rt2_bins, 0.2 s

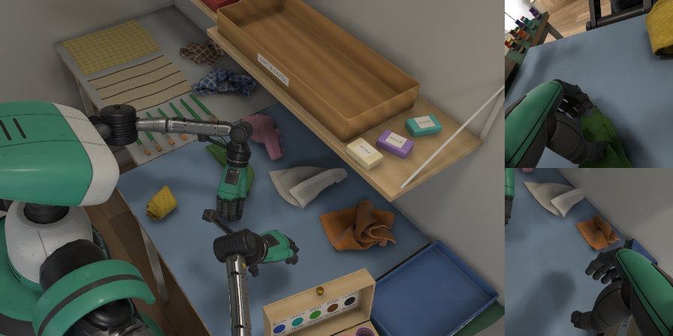R 441 -208 129, 1 0 -100, 99 11 1, 60, tips 15 9 124, 21 84 125, 4 84 125, -13 85 121, -27 87 109. L 498 53 17, 6 5 -100, 76 64 8, 54, tips 15 -13 124, 21 -81 125, 4 -82 125, -13 -82 122, -28 -83 109. Base. Camera 79 -652 1092, 38 54 -75, 82 -57 1

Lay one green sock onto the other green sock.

0 128 128 128 128 128 128 96 128 128 128 128 128 128 128 128 128 128 128 128 128 128 128 129 129 128 129 128 129 144 129 121 128 128 132 128 128 130 128 128 130 128 128 129 128 128 128 128
